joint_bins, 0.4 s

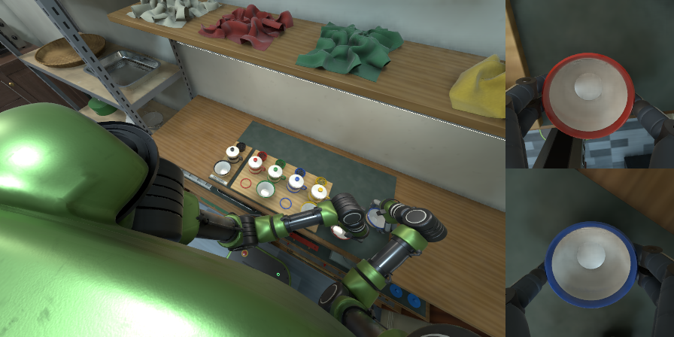R joints 20 2 113 28 -84 125, 516 -343 897, 10 -14 -99, -81 -59 0, 72, tips 0 -44 145, 12 45 147, -12 45 147. L joints -51 15 97 25 -79 127, 396 -220 899, 17 -4 -98, -22 -98 0, 73, tips 0 45 145, 12 -46 146, -12 -45 147. Torso joints 640. Base. Camera 93 31 1630, 45 25 -86, 49 -87 0

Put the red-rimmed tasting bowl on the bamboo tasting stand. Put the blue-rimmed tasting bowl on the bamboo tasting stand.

109 131 166 119 97 158 116 128 129 128 128 126 127 128 126 127 143 119 185 123 87 152 115 128 127 127 128 131 127 128 132 127 128 128 128 128
